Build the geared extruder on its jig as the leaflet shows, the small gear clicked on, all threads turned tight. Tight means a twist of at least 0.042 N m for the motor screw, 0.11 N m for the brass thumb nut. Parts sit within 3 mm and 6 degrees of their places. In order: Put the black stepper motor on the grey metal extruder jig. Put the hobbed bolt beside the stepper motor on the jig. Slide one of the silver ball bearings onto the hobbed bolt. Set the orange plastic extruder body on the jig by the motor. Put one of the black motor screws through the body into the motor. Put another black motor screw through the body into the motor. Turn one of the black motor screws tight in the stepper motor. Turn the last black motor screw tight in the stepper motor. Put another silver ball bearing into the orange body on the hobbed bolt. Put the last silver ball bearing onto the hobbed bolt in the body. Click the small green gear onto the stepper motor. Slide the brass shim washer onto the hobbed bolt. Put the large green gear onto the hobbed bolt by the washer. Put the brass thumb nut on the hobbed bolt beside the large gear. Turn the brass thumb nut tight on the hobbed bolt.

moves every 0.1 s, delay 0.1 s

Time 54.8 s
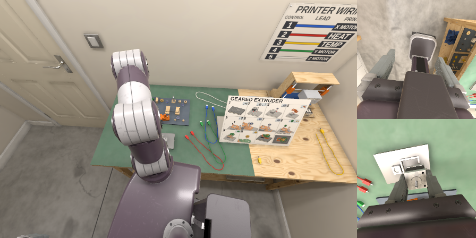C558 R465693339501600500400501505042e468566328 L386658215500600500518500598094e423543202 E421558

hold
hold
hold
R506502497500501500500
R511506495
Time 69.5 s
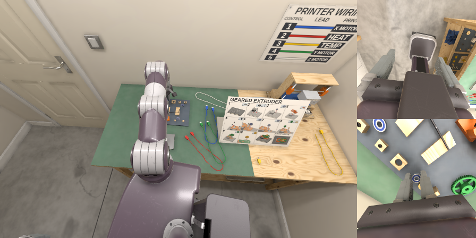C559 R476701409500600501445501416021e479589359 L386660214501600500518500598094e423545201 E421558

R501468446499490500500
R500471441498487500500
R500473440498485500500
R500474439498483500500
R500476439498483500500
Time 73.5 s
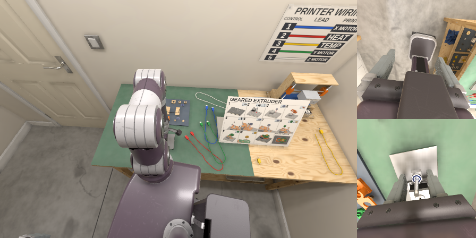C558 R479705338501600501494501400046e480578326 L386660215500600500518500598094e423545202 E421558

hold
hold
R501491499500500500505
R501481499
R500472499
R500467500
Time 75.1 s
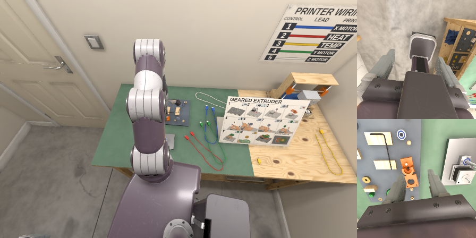C558 R476694374500600499511499401051e478571349 L386660214500600500518500598094e423545202 E421558

R500515512
R500509505
R500504501
hold
hold
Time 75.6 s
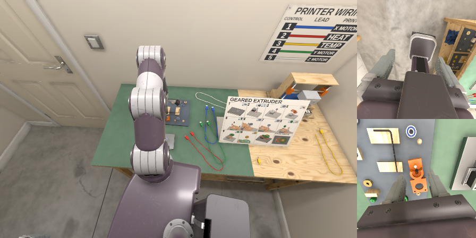C558 R476699378500600499511499401051e478576352 L386660214500600500518500598094e423545202 E421558

hold
R502507500501500501490
R502514500
R502517499
R501518498
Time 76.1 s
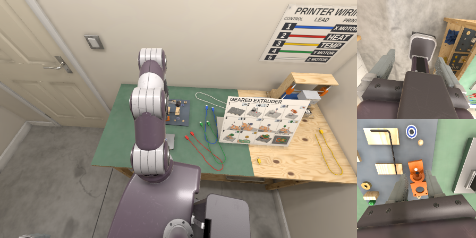C558 R476704378499600500511500401041e479581353 L386660215500600500518500598094e423545202 E421558

R500514499
R500508499
R500503499
hold
hold
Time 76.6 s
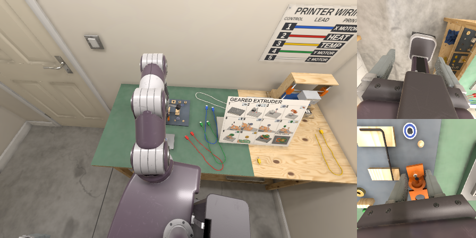C558 R476709378499600500511500401041e478585355 L386660214500600500518500598094e423545202 E421558

R501499499500500500460
hold
hold
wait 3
R500490499
R501481498
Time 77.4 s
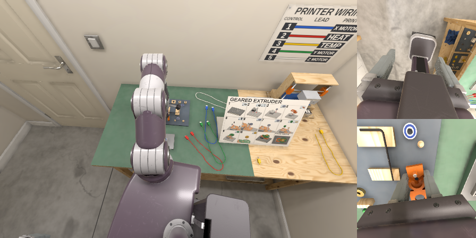C558 R476709378499600500511500401034e478584354 L386660214500600500518500598094e423545202 E421558

R502472492500501500500
R503465483500502500500
R504460470500504500500
R505459459499505500500
R504462452499506500500
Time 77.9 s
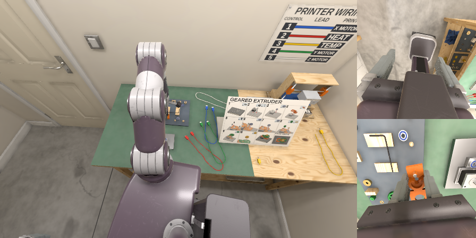C558 R478691368499600502506502400034e480564343 L386660214501600500518500598094e423545202 E421558

R503468449499507501500
R502480450499506501500
R501491453498504500500
R501503462
R501511472
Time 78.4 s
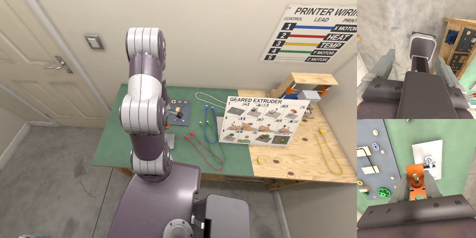C558 R480679344499600501496501400034e481553330 L386660215500600500518500598094e423545202 E421558

R500513483500500501500
R500509491e501511486
R501504495e501505499
Re500501501
hold
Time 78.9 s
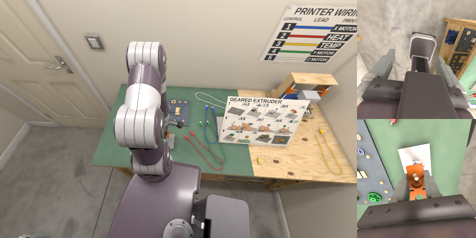C558 R480684338499600501496501400034e481558326 L386660215500600500518500598094e423545202 E421558

hold
R500505500
R501511500500501500500
R501512500
R500510500
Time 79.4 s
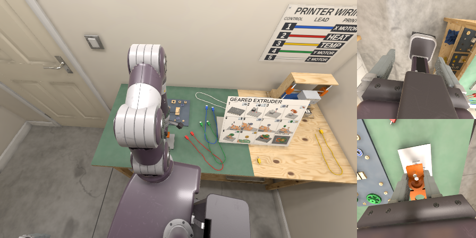C558 R480688338499600500495500400034e481562326 L386660215500600500518500598094e423545202 E421558

R500507499
R501504499
R501502499
R500502499
hold
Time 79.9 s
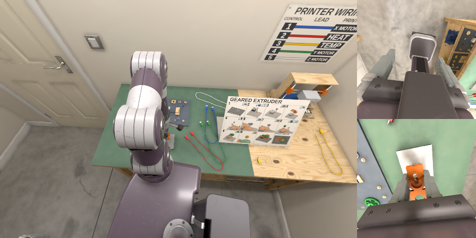C558 R480691338499600501495500400034e481565326 L386660215500600500518500598094e423545202 E421558

hold
hold
R501506499
R501513499
R500516499
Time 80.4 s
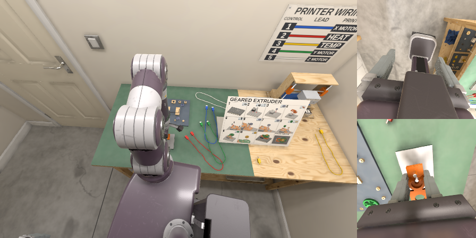C558 R480695338499600500495500400034e481568327 L386660215500600500518500598094e423545202 E421558

R500517500
R500514500
R500509499
R501506499
R501504499
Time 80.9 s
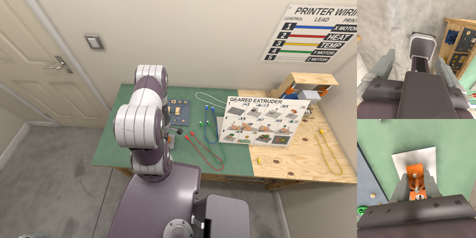C558 R480702338499600500495500400034e481575326 L386660215500600500518500598094e423545202 E421558

R500502499
hold
hold
R501499499500500500514
hold
hold
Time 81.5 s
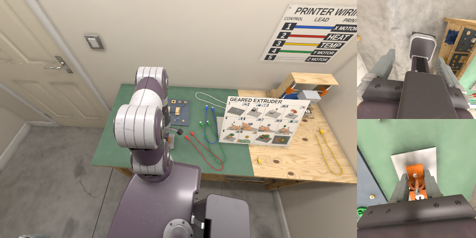C558 R480703338499600500495500400048e481576326 L386660215500600500518500598094e423545202 E421558

hold
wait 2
R500491499
R500480499
R500470500
R501463502
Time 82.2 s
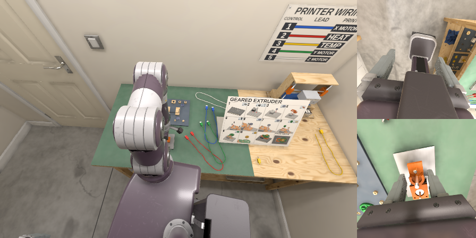C558 R480695338499600501495501400048e481568326 L386660215500600500518500598094e423545202 E421558

R505465514500499500500
R510471529499497500500
R515480544499495500500
R518491555500492500500
R520497560500489499500
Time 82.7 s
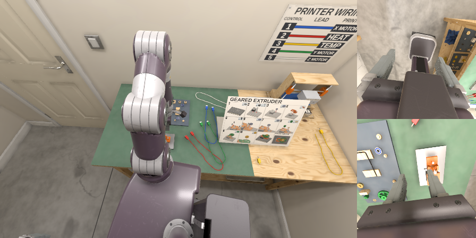C558 R485681357498600500503500400048e485557336 L386660215500600500518500598094e423545202 E421558

R520501560500486499500
R519506559501485499500
R519511559501485499500
R518515559501486499500
R517518558501487499500
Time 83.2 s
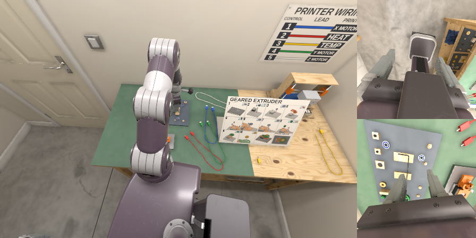C558 R494686390499600499530499405048e490572350 L386660215500600500518500598094e423545202 E421558

R515520551501490499500
R513521544502492500500
R510520533502495500500
R507520522
R503516512502499499500
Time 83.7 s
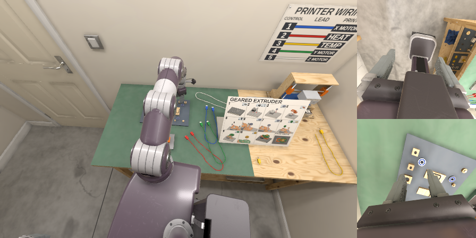C558 R500698412499600499542499409048e493596359 L386660214500600500518500598094e422545201 E421558

R501512505
R501505501
hold
R500499499
hold
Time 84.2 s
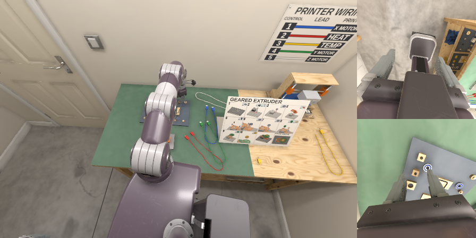C558 R500702413500600500543500410048e493600360 L386660214500600500518500598094e422545202 E421558

hold
hold
R499503500500500500465
R498508500
R499510500500500501500
R499510500
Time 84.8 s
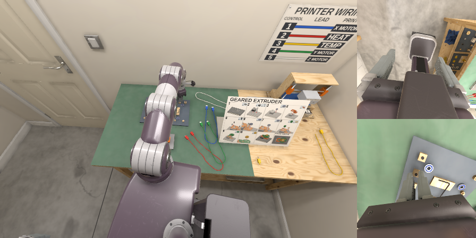C558 R499705414500600500543500410013e493603360 L386660214500600500518500598094e423545202 E421558

R500508499500500500500
R500505499
hold
hold
hold
R500499499500500500487
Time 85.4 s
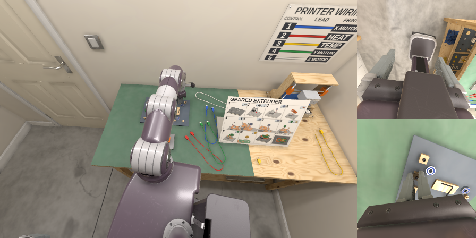C558 R499708414500600500543500410013e493606360 L386660214500600500518500598094e423545202 E421558

hold
hold
hold
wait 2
R501491499
R500482497
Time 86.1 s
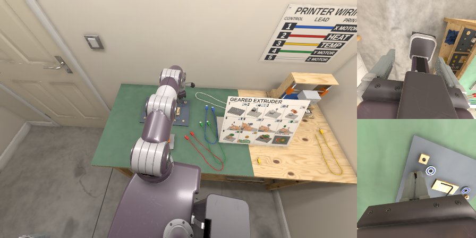C558 R499707414500600499543500410005e493605360 L386660214500600500518500598094e422545202 E421558

R495474487500498500500
R489469475500494500500
R482471461499489500500
R477475451499483501500
R476479447499477501500
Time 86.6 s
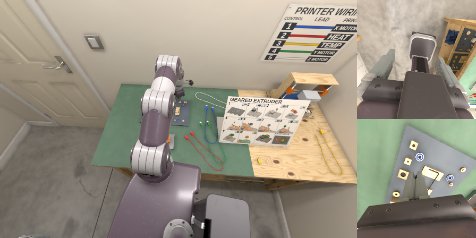C558 R494694401500600501554501416005e489580354 L386660214500600500518500598094e422545202 E421558

R475481445498473500500
R475483445498470500500e485464482 Le501500500
R475483444498468501500
R476485444498468501500
R476487443499468501500
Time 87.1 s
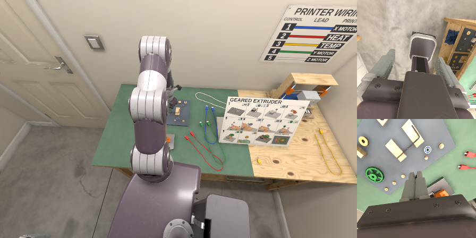C558 R481684372500600500590500456005e481561342 L386660214501600500518500598094e423546202 E421558

R475491443499471501500
R475496444499475500500
R477503450499480500500e480496485
R480509458499486501500 Le500500500
R485513468499491501500
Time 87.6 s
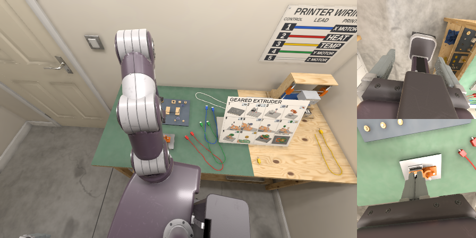C558 R469682343500600500600500501005e470555333 L386660215500600500518500598094e423545202 E421558

R491516477499495500500e486515505 Le498499500
R496515486
R498510494
hold
R501501499
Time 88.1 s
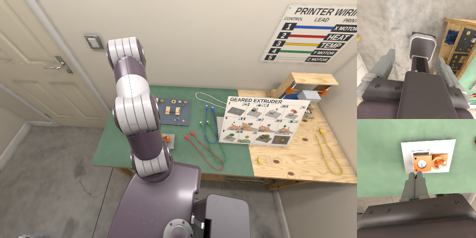C558 R465689334500600499600500507005e466561335 L386660215500600500518500598094e423545202 E421558

hold
hold
R500504499
R501510500
R501511500
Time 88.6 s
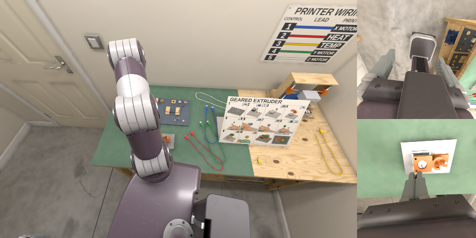C558 R465691334500600499600500508005e465564337 L386660215500600500518500598094e423545202 E421558

R501510499
R501507499
R500504499
R500502499
R501502499
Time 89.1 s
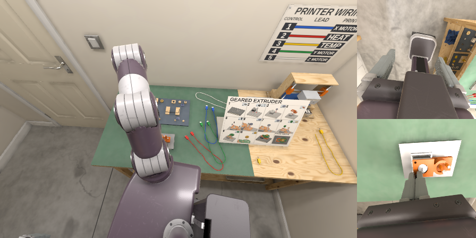C558 R465695334500600499600500508005e465568339 L386660215500600500518500598094e423545202 E421558

hold
hold
hold
R500501498
R500502499
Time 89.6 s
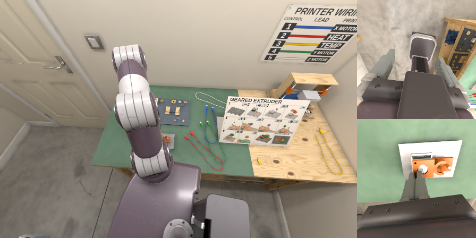C558 R465696334500600499600500508005e465569340 L386660215500600500518500598094e423545202 E421558

hold
R501500499
hold
hold
R501500499500516500500
R501500499500533500500
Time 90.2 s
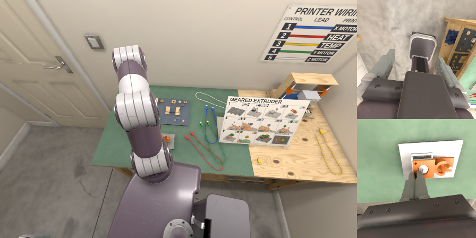C558 R465697334500600499600500498005e465569340 L386660215501600500518500598094e423545202 E421558

R501500499500545500500
R501500499500553500500
R501500499500556500500
R501500499500556499500
R501500499500557499500
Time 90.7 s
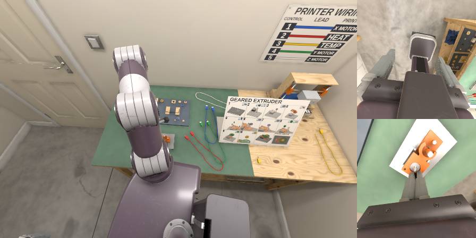C558 R465697334500600499553500415005e465569340 L386660215500600500518500598094e423545202 E421558

R500500499500557500500
R500500499500557500500
R500500499499556500500
R500500499499556500500
R500500499500557499500
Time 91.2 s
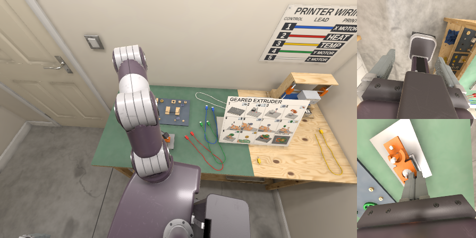C558 R465697334500600499449499414005e465569340 L386660215500600500518500598094e423545202 E421558

R500500499500557499500
R500500499500557500500
R500500499500556500500
R500500499500557500500
R500500499500556500500
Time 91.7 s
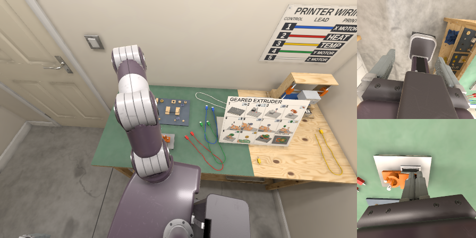C558 R465697334500600500400500506005e464569340 L386660215500600500518500598094e423545202 E421558

R501500500500557500500
R501500500500557500500
R500500500500556500500
R500500500500556500500
R501500500500557500500
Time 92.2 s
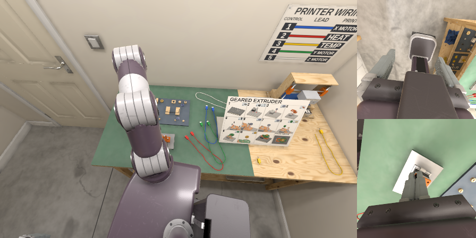C558 R465697334500600499460501592005e464570341 L386660215500600500518500598094e423545202 E421558

R501500500500557500500
R501500500500556499500
R501500500500556499500
R501500499500554500500
R501500499500547500500
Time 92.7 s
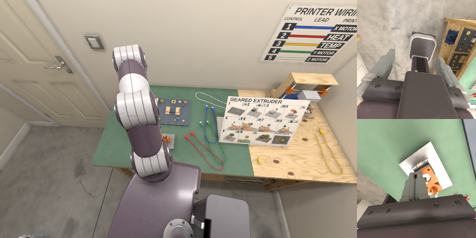C558 R465697335500600499562501578005e465570341 L386660215501600500518500598094e423545202 E421558

R501500499500539499500
R501500499500522499500
hold
R501500499500501500500
hold
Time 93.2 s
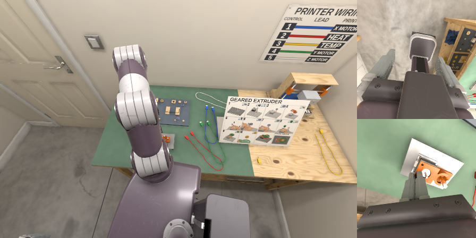C558 R465697334500600499586501550005e465570341 L386660215501600500518500598094e423545202 E421558

hold
R501500499500499500510
R501500499500499500507
hold
hold
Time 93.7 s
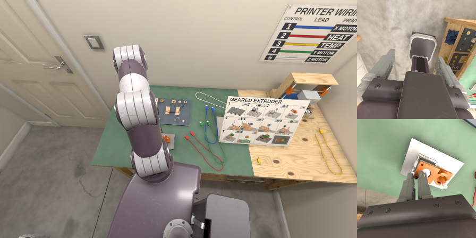C558 R465697334500600499586501551012e465570341 L386660215500600500518500598094e423545202 E421558

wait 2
R501490499
R501480500
R504470506500497500500
R508464514500493500500e514465484 Le501500500
R514468526500483500500e518471492 Le502500500
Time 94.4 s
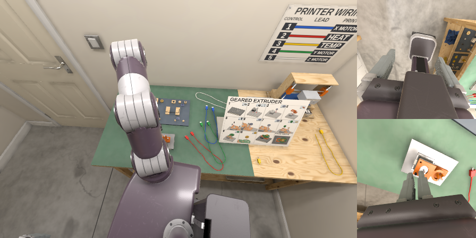C558 R466687337500600499584501554012e469558335 L386660215501600500518500598094e423545202 E421558

R518477537500473500500e520483496
R519484540500467500500e519493498
R519488539500463500500e516498502
R519493534500462499500e513503508
R518497530500461500500e512506509
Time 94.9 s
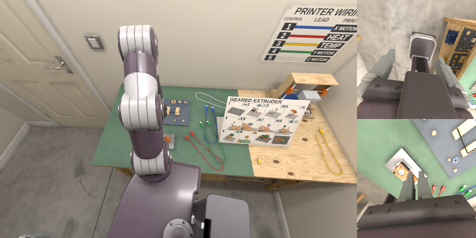C558 R475677357500600499542501591012e478553335 L386660215500600500518500598094e423546202 E421558

R518499528500460500500e512508510 Le498499501
R518501527501461500500e511509511
R518503525501461500500e510511511
R517504524501461500500e510512511
R517504524501461500500e510513511
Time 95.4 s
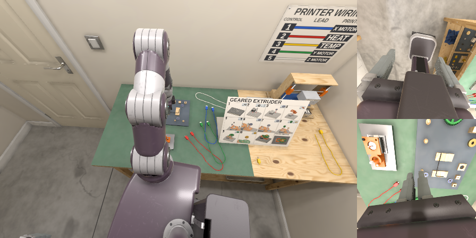C558 R484678373499600499468501595012e484559341 L386660215501600500518500598094e423545202 E421558

R518505523501461499500e510514512
R517506523501461499500e509515512
R517506524501461500500e510517512
R518507525500461500500e511519512
R519508526500461500500e511520512
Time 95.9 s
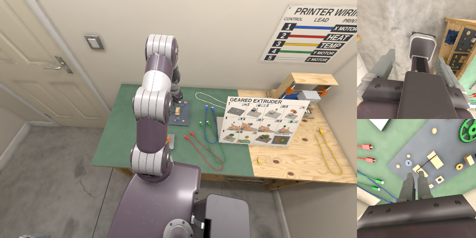C558 R493682387499600499411500546012e490568348 L386660214500600500518500598094e423545202 E421558

R520509529501461500500e511523513
R522510531501462500500e512527514
R523514532501465499500
R523518533501469499500
R520520529501476500500
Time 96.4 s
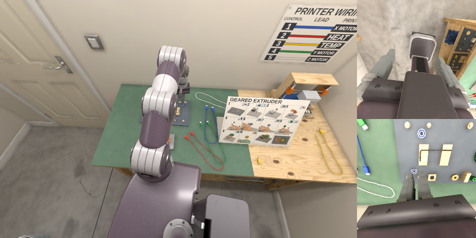C558 R504689404499600499403499476012e496585356 L386660214500600500518500598094e423545202 E421558

R515521521501485500500
R509518512501493499500
R503513505
R501507501
R500502499501500500500
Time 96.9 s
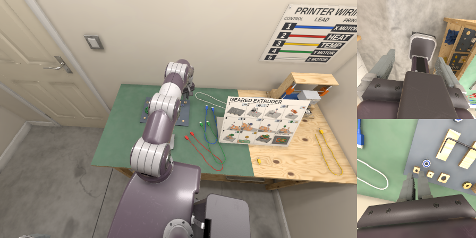C558 R510699413500600499410499457012e499599359 L386660214500600500518500598094e423545201 E421558

R500499499
hold
hold
R500503499
R499510500501500500500
R499515500
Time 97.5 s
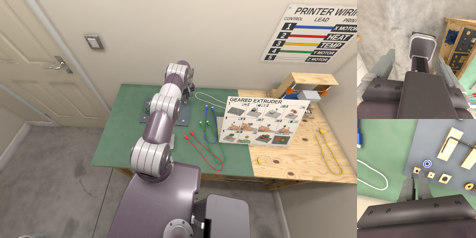C558 R510700413500600500410500457012e499601359 L386660214500600500518500598094e423545202 E421558

R500517499
R500513499
R500508500
R500504499
hold
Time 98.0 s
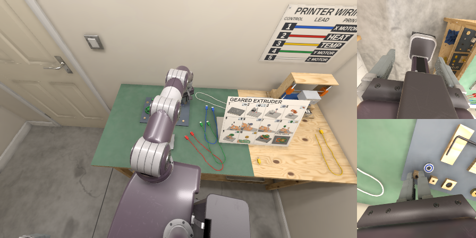C558 R509708413500600500410500457012e499607359 L386660214500600500518500598094e423545201 E421558

hold
hold
R500499499500500499488
hold
hold
